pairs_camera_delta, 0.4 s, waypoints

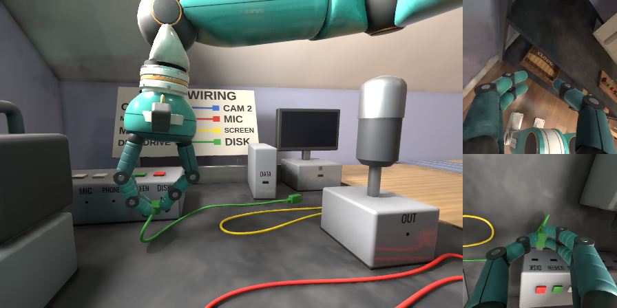R -103 67 291, -11 99 12, -94 -6 -35, 8, tips 0 -11 143, 12 13 145, -12 15 146. L -272 392 10, -7 62 78, 73 -50 46, 40, tips 0 29 145, 12 -28 146, -12 -28 146. Base. Camera 938, 0 -99 -12

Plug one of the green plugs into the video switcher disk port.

R: position x=+3 y=+2 z=+22 rotation rx=-1.8 ry=-4.4 rz=+1.3 grip=-8 thumb thumb_x=+0 thumb_y=+26 thumb_z=-16 index index_x=+0 index_y=-20 index_z=-9 middle middle_x=+0 middle_y=-24 middle_z=-11 | L: position x=+0 y=+0 z=+0 grip=-1 thumb thumb_x=+0 thumb_y=+0 thumb_z=-1 index index_x=+0 index_y=+0 index_z=+0 middle middle_x=+0 middle_y=+0 middle_z=+0 | base forward=+0 left=+0 turn_left=+0.0
